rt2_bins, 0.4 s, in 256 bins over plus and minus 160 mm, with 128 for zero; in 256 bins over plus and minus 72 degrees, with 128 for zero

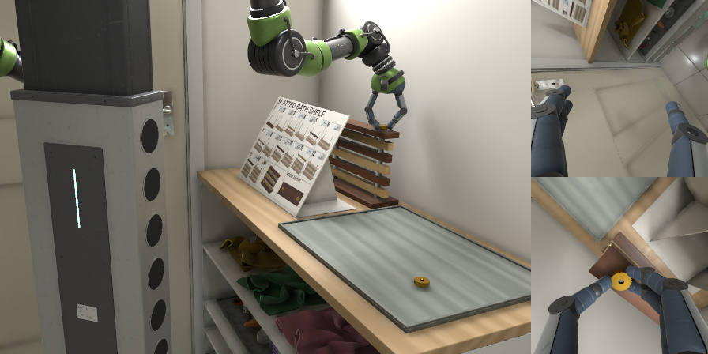R 492 -506 232, 1 2 -100, -2 100 2, 17, tips 0 -17 143, 12 17 145, -12 17 146. L 237 193 119, 75 -13 -64, -63 11 -77, 126, tips 0 75 145, 12 -74 147, -12 -74 147. Base. Camera -929 -583 475, 92 27 -28, 29 -96 2

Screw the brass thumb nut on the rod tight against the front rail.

0 127 128 128 128 128 57 251 128 123 131 128 132 130 128 133 130 128 128 128 128 128 128 0 128 128 128 128 128 128 128 128 128 128 128 128
